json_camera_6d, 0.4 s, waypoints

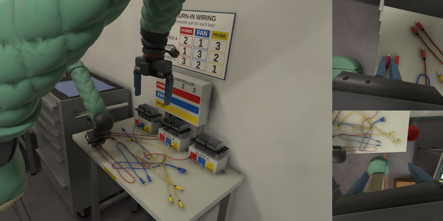R -45 -45 759, -6 92 39, 81 28 -52, 110. L -361 171 1201, -40 56 73, 79 -19 58, 11. Base. Camera 1476, 6 -92 -39
{"right": {"position": [-0.045, -0.045, 0.759], "rotation": [0.588, -0.281, 0.759, 0.807, 0.278, -0.522], "gripper": 0.110}, "left": {"position": [-0.361, 0.171, 1.201], "rotation": [-0.464, -0.808, 0.363, 0.789, -0.191, 0.584], "gripper": 0.011}, "base": [0.000, 0.000, 0.000]}

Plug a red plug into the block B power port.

{"right": {"position": [-0.045, -0.045, 0.759], "rotation": [0.588, -0.281, 0.759, 0.806, 0.279, -0.521], "gripper": 0.110}, "left": {"position": [-0.297, 0.135, 1.198], "rotation": [-0.235, -0.844, 0.483, 0.941, -0.073, 0.329], "gripper": 0.000}, "base": [0.000, 0.000, 0.000]}
